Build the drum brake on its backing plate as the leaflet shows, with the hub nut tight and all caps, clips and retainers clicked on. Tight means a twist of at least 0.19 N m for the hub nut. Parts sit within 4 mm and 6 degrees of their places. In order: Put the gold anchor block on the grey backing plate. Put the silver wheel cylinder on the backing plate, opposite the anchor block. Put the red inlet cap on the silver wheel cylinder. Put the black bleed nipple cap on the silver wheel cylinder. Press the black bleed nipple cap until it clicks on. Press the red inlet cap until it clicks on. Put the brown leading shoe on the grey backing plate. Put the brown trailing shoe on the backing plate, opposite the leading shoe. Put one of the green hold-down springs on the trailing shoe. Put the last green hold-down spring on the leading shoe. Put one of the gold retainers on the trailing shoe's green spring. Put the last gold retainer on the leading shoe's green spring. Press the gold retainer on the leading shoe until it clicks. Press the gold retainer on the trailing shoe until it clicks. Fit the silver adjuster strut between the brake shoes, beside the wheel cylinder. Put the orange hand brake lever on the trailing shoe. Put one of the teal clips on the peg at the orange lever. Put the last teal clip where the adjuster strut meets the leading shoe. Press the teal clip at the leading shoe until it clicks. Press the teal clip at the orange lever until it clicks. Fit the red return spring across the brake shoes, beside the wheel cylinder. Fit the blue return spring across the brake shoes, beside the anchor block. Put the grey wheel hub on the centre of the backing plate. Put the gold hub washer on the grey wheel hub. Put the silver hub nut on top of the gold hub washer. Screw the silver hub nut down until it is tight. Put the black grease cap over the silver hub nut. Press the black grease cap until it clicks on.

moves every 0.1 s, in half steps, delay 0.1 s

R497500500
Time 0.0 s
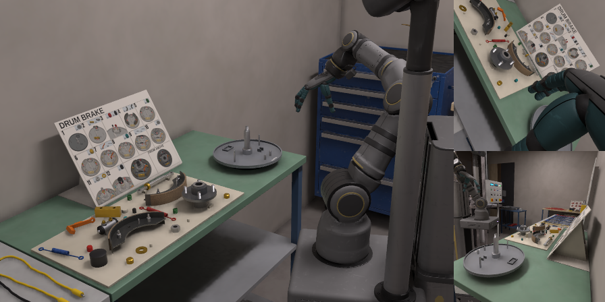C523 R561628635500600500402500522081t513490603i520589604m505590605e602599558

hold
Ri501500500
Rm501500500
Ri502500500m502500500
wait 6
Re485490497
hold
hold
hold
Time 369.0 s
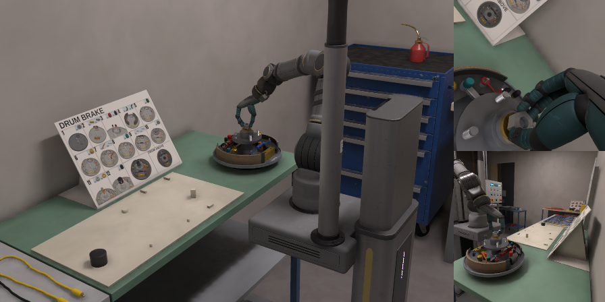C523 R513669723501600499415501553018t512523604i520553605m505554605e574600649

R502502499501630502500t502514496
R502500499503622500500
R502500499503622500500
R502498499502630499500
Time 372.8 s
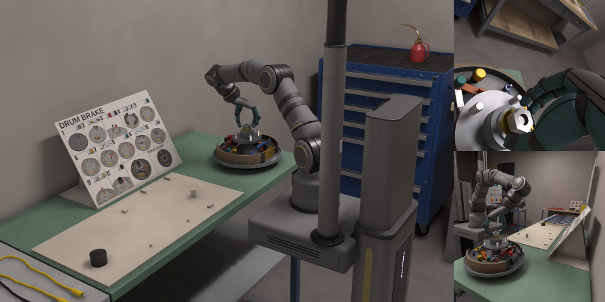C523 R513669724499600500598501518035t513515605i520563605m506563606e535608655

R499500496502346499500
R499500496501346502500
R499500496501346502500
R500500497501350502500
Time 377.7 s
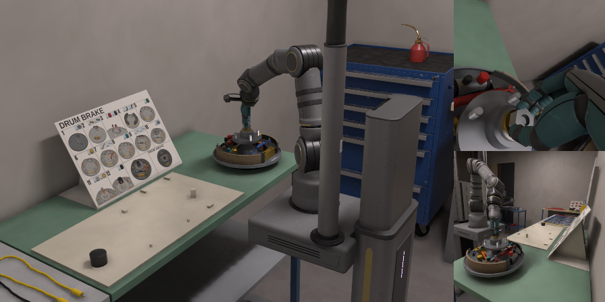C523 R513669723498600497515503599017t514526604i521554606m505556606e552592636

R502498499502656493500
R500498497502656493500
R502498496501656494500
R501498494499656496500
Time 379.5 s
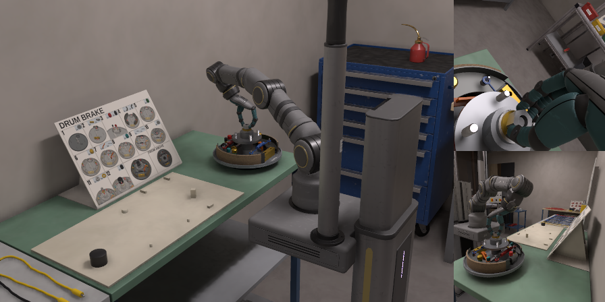C523 R513669724500600500591500459018t515523604i520553605m506554606e529624665

Rt499499500i500502500m500502500
Rt499498500i500502500m500502500
Rt499496500i500504500m500505500
R498500501t498492500i499507500m500508500
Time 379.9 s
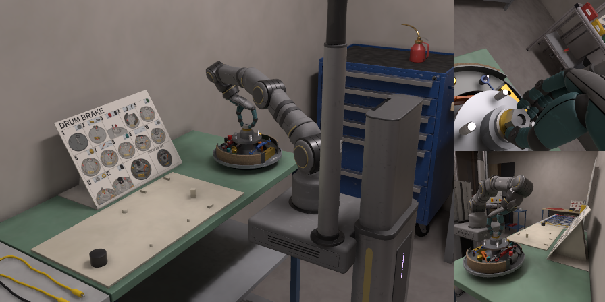C523 R513669723500600500591500459023t516521605i521557606m506556606e529624665

Rt498494500i499508499
Rt498498500i499504500m500504500
hold
Rt499501500i500499500
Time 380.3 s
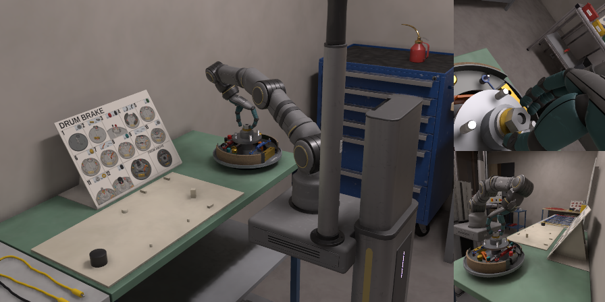C523 R513669723500600500591500460035t513516605i520564606m506563606e529624665

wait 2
R500500500500496500500m500500499
R500500500500464500500
R500500500500422500500
R502498499500382500500
R502498499500360500500
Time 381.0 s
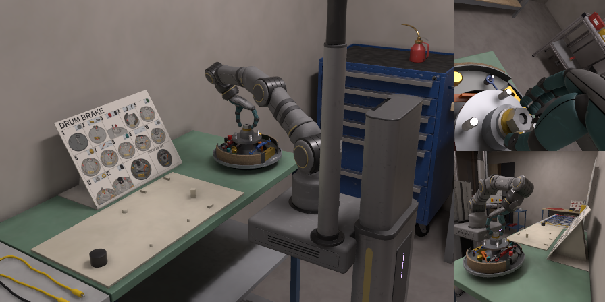C523 R513670723500600500596500472035t513516605i520563605m506563605e530620663

R500498497500350500500
R500498497501346502500
R500498497501346502500
R500500497501346502500
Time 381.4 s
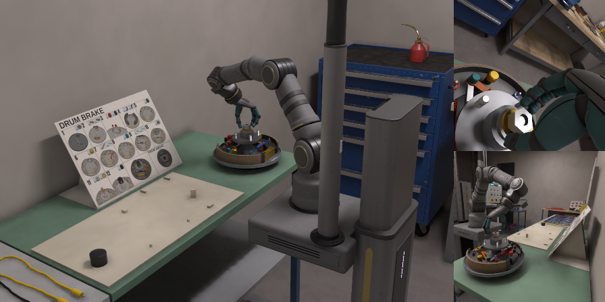C523 R513670724500600500590501544035t513516605i520563605m506563605e537603650

R500500497500346500500
R499500496501348502500
R500500497501356502500
R500498500502370503500
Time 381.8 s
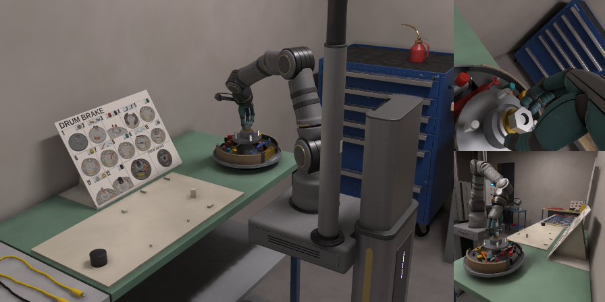C523 R513670723500600498531502595035t513516605i520563605m506563605e548593638

R501496504504382502500
R502496506504388502500
R500496507504390502500e568512536
R500496507502388503500
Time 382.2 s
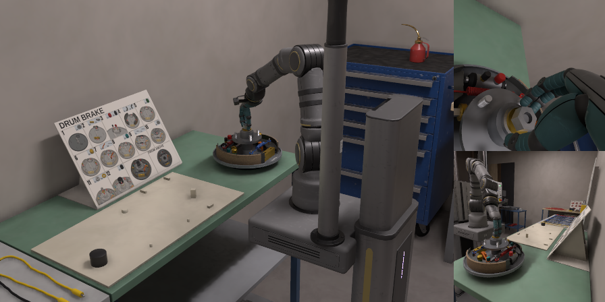C523 R513670722501600498467502594035t513516605i520563605m506563605e555591635

R498492507502376506500
R499490506500364507500
R498490504499352508500
R501492504499348508500
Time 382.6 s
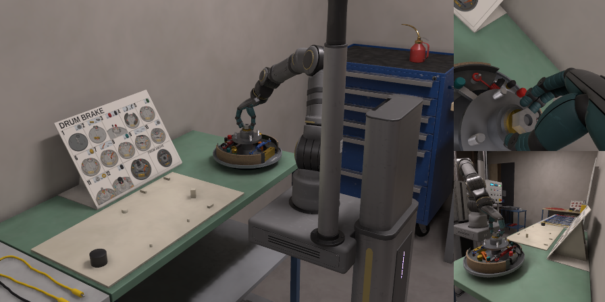C523 R513670722503600500418503558035t513516605i520563605m506563605e567596644

R501494504498346507500
R502498503498360504500
R504502502497400502500
R504504499497442502500
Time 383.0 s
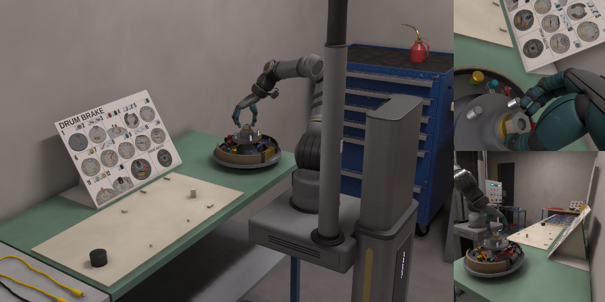C523 R512669723501600501401501484035t513516605i520563605m506563605e573610661

hold
R502500499
hold
hold
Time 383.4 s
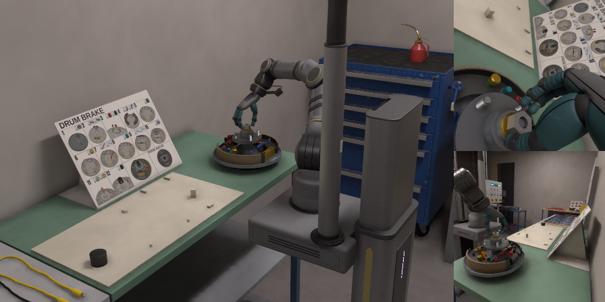C523 R513670723499600500409500459035t513516605i520563605m506563605e571616667

hold
Rt500504500i500496500m500497500
Rt500505500i500495500m500496500
Rt500505500m500496500
Rt500505500i500495500m500496500
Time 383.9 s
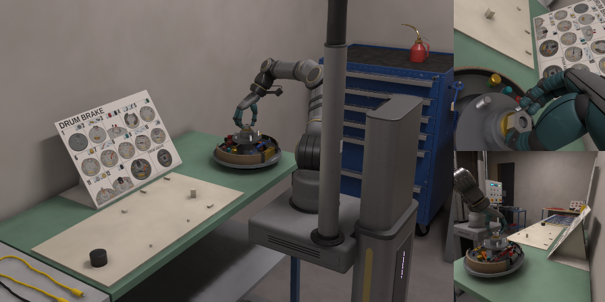C523 R513669723499600500409499459030t513518605i520560605m506561605e571616667

Rt500504500i500495500m500496500
Rt500504500i500495500m500496500
Rt500499500i500495500m500496500
Ri499500500m500496501
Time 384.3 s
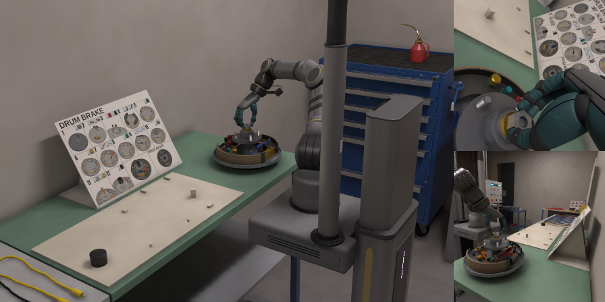C523 R513669723499600500409499459021t513522605i520555606m506556605e571616667

Rt500503499i500499499m499500500
Rt500510498i499496499m500498499
Rt501516496i499493498m500496497
Rt501518495i499491498m500493497
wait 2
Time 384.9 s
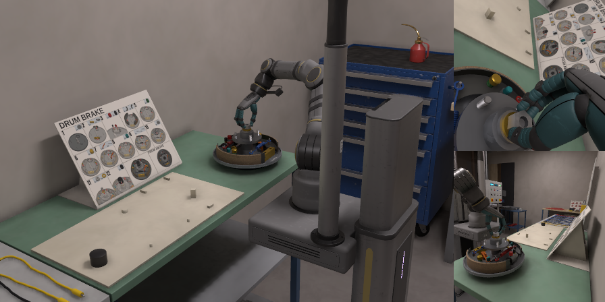C523 R513670723499600500409499459019t513523604i520554605m506555605e571616667

R496500501500514500500m499493497
R496498501500554500500
R496498501499596498500
R497498500499630498500
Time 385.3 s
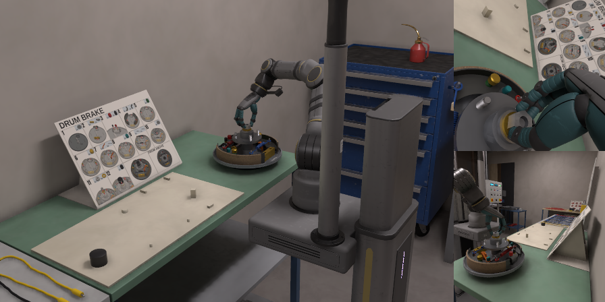C523 R513670723500600500406500465018t513523604i521552605m505555605e572615666

R498500501499646498500
R500500500500654500500
R500502500500652500500
R503502500502642499500
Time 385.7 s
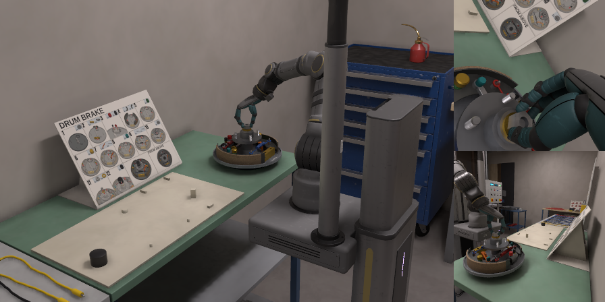C523 R513670723501600499405501533017t513523604i520551605m505554604e571600651

R503500500502628499500
R503500500502618499500
R503500500501612502500
R503500500503612500500
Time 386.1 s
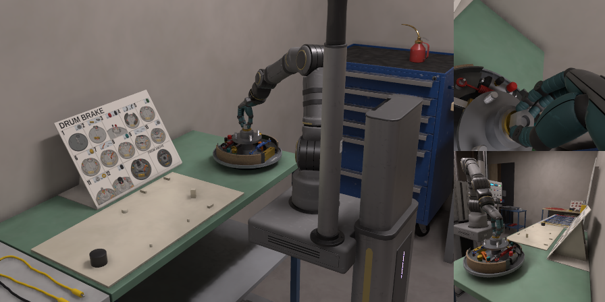C523 R513670723501600499449502586016t513525604i521552605m505556604e558592637

R503500500502620499500t501513496m500490497
R503500500502632496500e437514513
R504500502502644496500i498491497
R503498500504652495500
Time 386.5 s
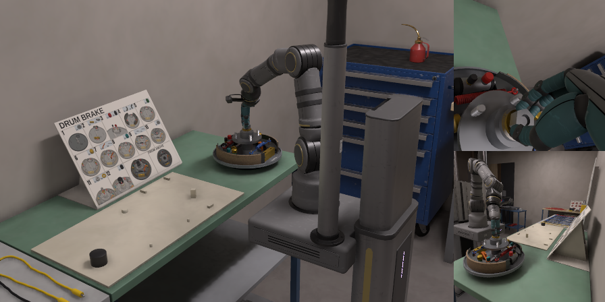C523 R512670723498600498506502600016t513526604i521553605m505557605e550592635

R504498499504656495500
R503500498501658494500
R502500496499658496500
R502500496498656494500
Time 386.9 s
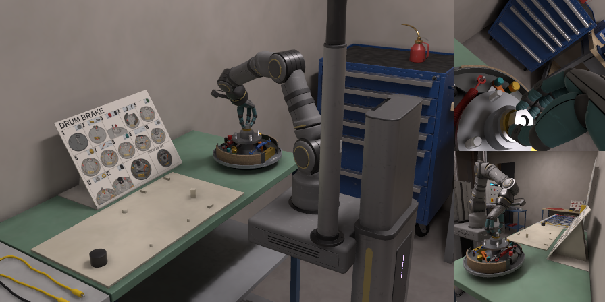C523 R513669724498600500575502566017t514525604i521553605m505555605e539598643

R501500494498636494500
R500500493498606497500
R500498493499578498500t498515495m500493497
R500498493499562498500
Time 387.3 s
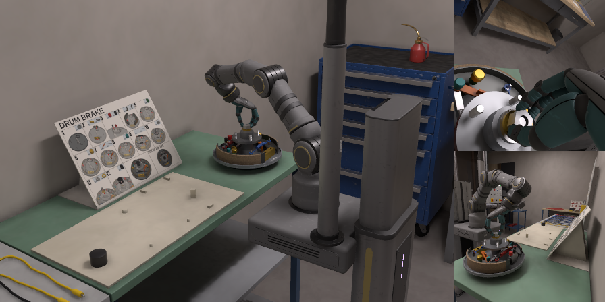C523 R513670724499600500600501498016t515524604i521552605m505555605e529612656

R500498493499554498500
R501500494497552500500e487560533
R498498494498542501500e481552522
hold
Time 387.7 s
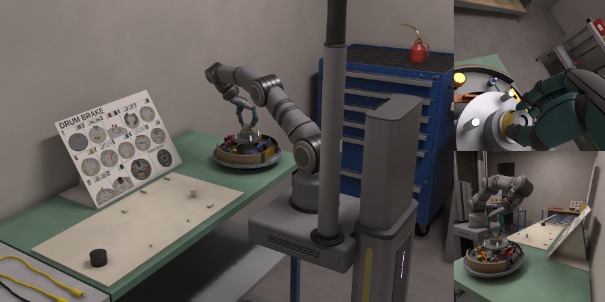C523 R513670724500600501595500467017t515524604i521552605m505555604e527621662

hold
R496498495500504500500
hold
hold
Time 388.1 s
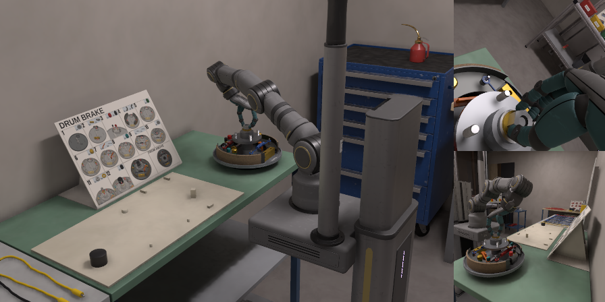C523 R513670724499600500590501456017t515524604i521552605m505555604e525626663

Rt497515496m501493498
R498498494t498508498i499496499m500496499
Rt500499500i500499500m499500500
Ri500501500m499501500
Rt500499500i500502500m500502500
